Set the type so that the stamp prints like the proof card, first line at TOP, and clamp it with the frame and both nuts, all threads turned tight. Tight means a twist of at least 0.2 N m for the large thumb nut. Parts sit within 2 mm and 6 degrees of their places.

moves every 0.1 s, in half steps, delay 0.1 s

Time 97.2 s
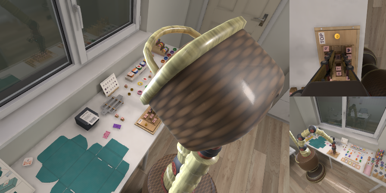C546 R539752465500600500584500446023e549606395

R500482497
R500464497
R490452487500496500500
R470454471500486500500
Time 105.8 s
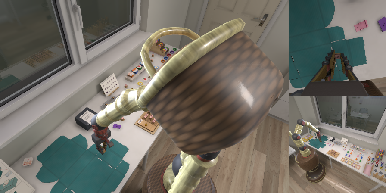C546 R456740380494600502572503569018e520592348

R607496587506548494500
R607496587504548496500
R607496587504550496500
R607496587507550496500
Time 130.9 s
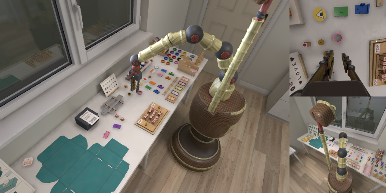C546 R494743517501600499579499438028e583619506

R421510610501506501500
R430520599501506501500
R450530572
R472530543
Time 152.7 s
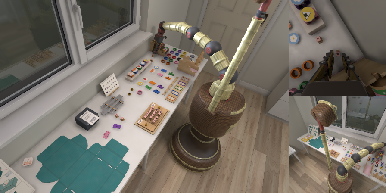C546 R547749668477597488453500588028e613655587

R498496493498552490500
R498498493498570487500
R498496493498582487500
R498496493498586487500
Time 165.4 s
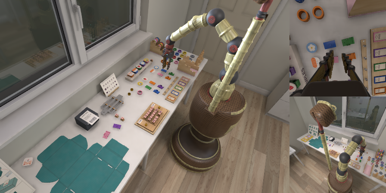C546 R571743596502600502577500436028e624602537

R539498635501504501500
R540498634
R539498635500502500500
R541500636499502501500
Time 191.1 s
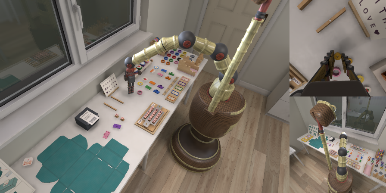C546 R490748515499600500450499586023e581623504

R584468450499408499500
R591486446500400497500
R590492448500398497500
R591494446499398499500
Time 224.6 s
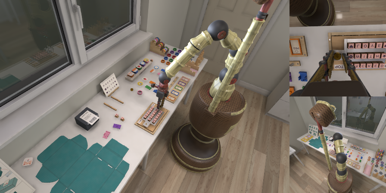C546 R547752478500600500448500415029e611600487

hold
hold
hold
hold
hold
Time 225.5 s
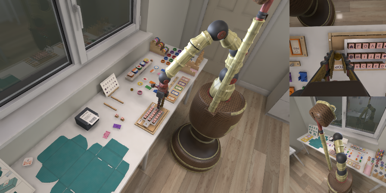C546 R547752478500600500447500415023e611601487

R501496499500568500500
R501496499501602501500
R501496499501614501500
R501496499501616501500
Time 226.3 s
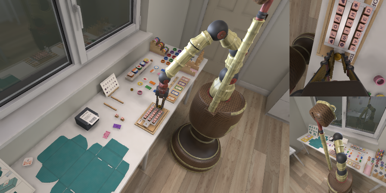C546 R547752478500600500409500540023e611601487

R501496499501616501500
R501496499501616501500
R501496499501616501500
R501496499501616501500
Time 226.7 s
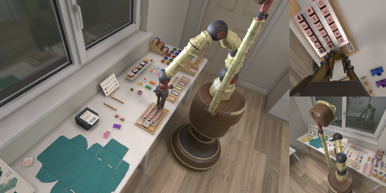C546 R547752478501600500467500595023e611601487

R501496499501616501500
R501496499501616501500
R501496499501616501500
R501496499501616501500
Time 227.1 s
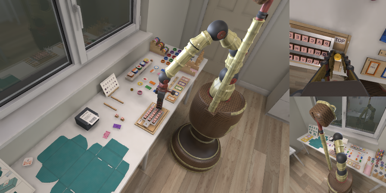C546 R547752478500600500547500588023e611601487

R501496499501616501500
R501496499501616501500
R500496497501616501500
R500496497501616501500
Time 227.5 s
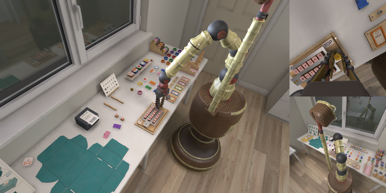C546 R547752478500600500597500526023e611601487

R500496497501616501500
R500496497501616501500
R499496499500616503500
R501496501500592503500
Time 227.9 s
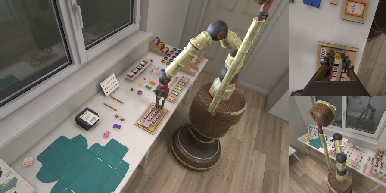C546 R547752478501600501590500456024e611601487

R504496501499550501500
R503496500500518500500
hold
hold
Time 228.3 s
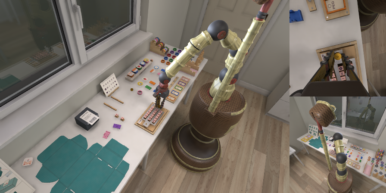C546 R547752478500600500572500430024e611600487

hold
R501496499500500500510
R501496499500500500506
hold
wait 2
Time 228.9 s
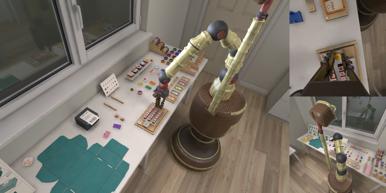C546 R547752478500600500571500430025e611601487

hold
R503496500
R503492500
R503482500
R503466500
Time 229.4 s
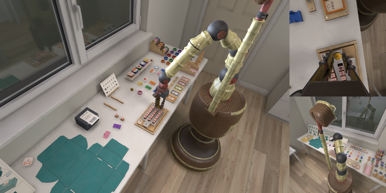C546 R547751478500600500571500430029e612600487

R497456506500494500500
R488456516500482500500
R469466532500466500503
R450482546500446500500
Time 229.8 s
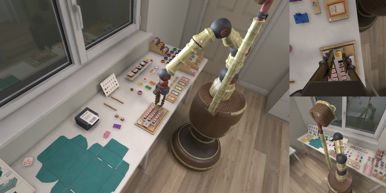C546 R545743480500600500577500436029e615597489

R437494559500434500500
R435500565500428500500
R435496565499426501500
R436498563500426500500
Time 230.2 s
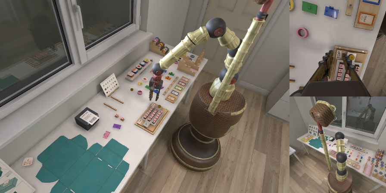C546 R532743492501600500597499478032e606601495

R435496565501426501500
R433498566501424501500
R433498566500424503500
R430498566500424503500
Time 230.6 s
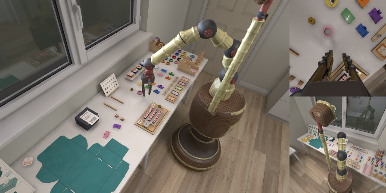C546 R520743504501600500597499524032e599605499

R432498568499424501500
R430500569500422500500
R430506569501422501500
R430514566500422503500
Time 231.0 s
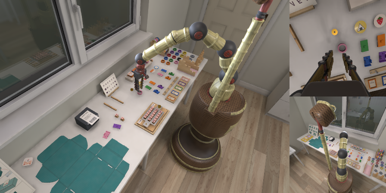C546 R503743520501600499566500576032e587616508

R443522556500434503500
R462530539500454503500
R481526520501476501500
R494512506501490501500
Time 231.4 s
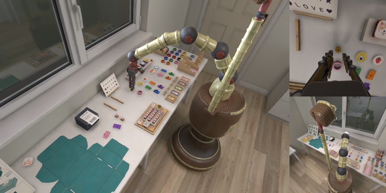C546 R493748530501600499532500595032e581624512

hold
R504494499
hold
hold
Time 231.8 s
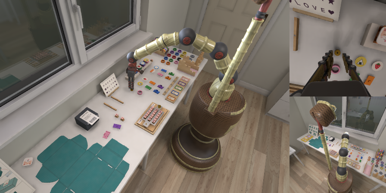C546 R492750531500600500528500596032e579625513

R501504499500492500500
R500510497500486500500
R501514499
R500514500
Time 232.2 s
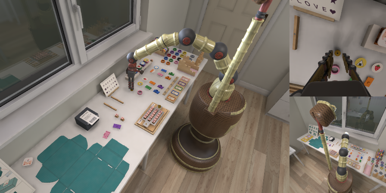C546 R491752531501600500522500598032e578627513

R503518500
R503522500
R503522500
R503516500500498503486
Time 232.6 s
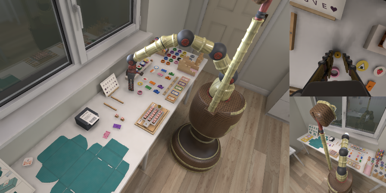C546 R491757531501600500522500598032e577629513

R503508500
R504502499500500500500
hold
hold
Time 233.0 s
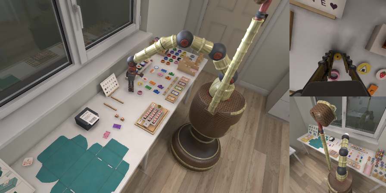C546 R491759531500600500521500598032e576630513

hold
hold
hold
R503496500500500500492
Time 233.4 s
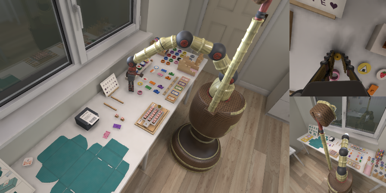C546 R491759531500600500521500598024e576630513

hold
hold
R503472500
R503448497501496501500
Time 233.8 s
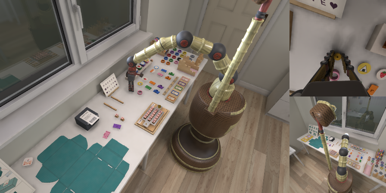C546 R491759531501600500521500598023e576630513

R508426477500476503500
R520428453500452500500
R527446426500424500500
R534470407499404499500
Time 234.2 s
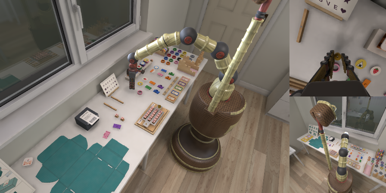C546 R493746525499600501499499600023e583620508

R538488398499396499500
R538492398499394499500
R538492398499392499500
R538494398499392499500
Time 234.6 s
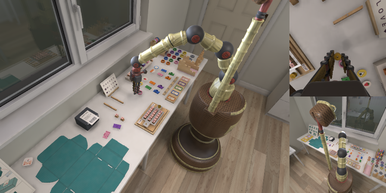C546 R500744506500600500439499579023e587615500

R539494399499392499500
R539494399499392499500
R538494398497392500500
R538494398497394500500
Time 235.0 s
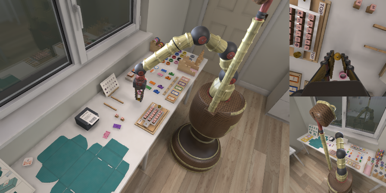C546 R508743483500600501400500504023e592610488

R536494399497394500500
R538494400499392499500
R538494398499392499500
R538494398499392499500
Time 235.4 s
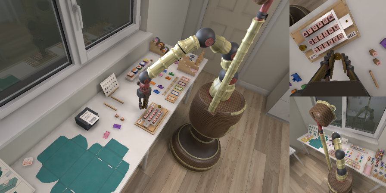C546 R515743461500600501425501434023e596609478

R538496398497394500500
R537500405497400500500
R528510427497422500500
R519520454499450499500
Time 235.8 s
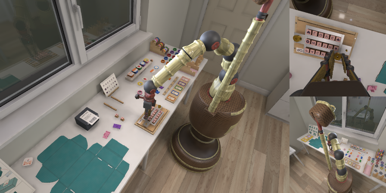C546 R521743443500600501481500402023e599608471

R508516480499476499500
R503504494
hold
Re501512499
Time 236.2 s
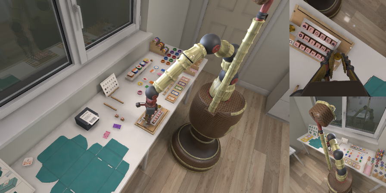C546 R523746437500600500504500400023e599610467

hold
hold
R489498495
R477502492
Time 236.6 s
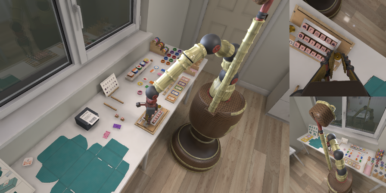C546 R523746437500600500504500400023e599611468

R481504493
R494504497
R503502500
R504502501
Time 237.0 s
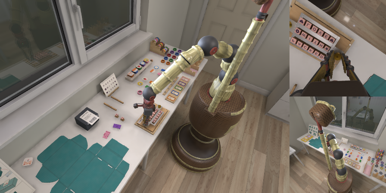C546 R520748436501600500504500400023e596613467

R503504500
R503506500
R503510500
R503510500
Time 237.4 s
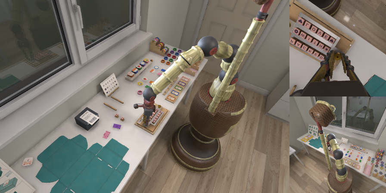C546 R520749436500600500504500400023e596614466

R503506500
hold
hold
R503500500501544501500
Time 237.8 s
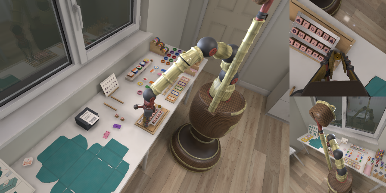C546 R520751436500600500504500400023e595615466

R503500500501588501500
R503500500501612501500
R503500500500614500500
R503500500500614500500
